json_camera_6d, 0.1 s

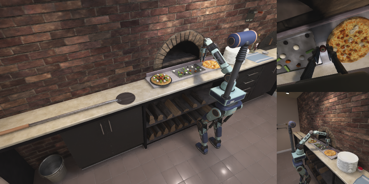R 877 -435 2076, 6 80 60, 92 -28 28, 28. Base. Camera 1030, -5 -80 -60
{"arm": {"position": [0.877, -0.435, 2.076], "rotation": [-0.391, -0.530, 0.752, 0.918, -0.280, 0.280], "gripper": 0.028}, "base": [0.000, 0.000, 0.000]}

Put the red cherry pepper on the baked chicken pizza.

{"arm": {"position": [0.927, -0.442, 2.080], "rotation": [-0.392, -0.530, 0.752, 0.918, -0.282, 0.279], "gripper": 0.025}, "base": [0.000, 0.000, 0.000]}
